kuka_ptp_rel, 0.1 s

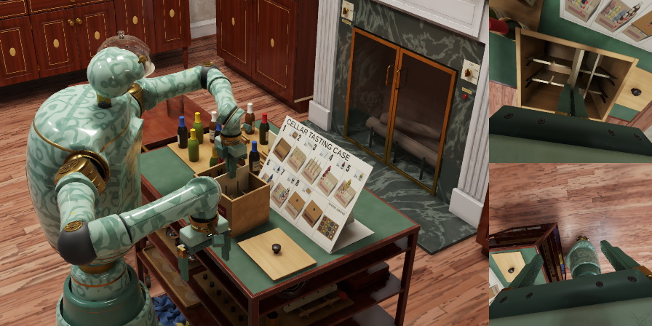R joints 125 75 -104 113 -120 120 -137, 420 -382 1040, 0 0 -100, -72 -70 0, 110. L joints 100 49 -94 123 122 -106 152, 415 191 945, 0 0 -100, 71 -71 0, 4. Torso joints 288. Base. Camera 635 -1608 2072, -8 85 -51, 100 10 0

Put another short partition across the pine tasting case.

L: PTP_REL {A1 -1.25, A2 -0.04, A3 -0.24, A4 -0.17, A5 -1.69, A6 0.78, A7 -0.40}
L: GRIP(0.0)
